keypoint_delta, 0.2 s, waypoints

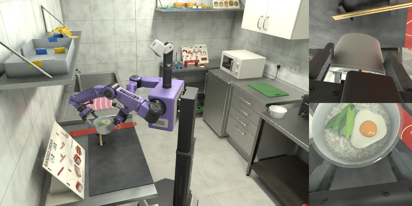R -289 839 1341, -63 77 11, 17 0 99, 94. L -414 839 1367, 63 76 -15, 23 0 97, 94. Base. Camera 986, 0 44 90, 100 -1 0

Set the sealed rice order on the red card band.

R499500502498497497495498498 L503501500502498498501498498 B497500457
